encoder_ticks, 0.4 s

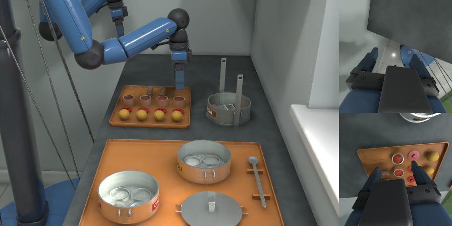R joints -16 13 99 -1 -110 21, 494 -102 917, 2 0 -100, -9 -100 0, 85. L joints 32 -15 139 0 -113 -32, 303 356 967, 14 9 -99, 1 -100 -9, 94. Torso joints 740. Base. Camera 275 -1475 1494, 12 88 -45, 99 -13 0
1870,2192,3172,2042,795,2284,85,2414,1872,3625,2047,760,1682,94,740,0,0,2048

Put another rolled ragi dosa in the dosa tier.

1715,2087,3280,2013,823,2484,85,2414,1872,3625,2047,760,1682,94,740,0,0,2048
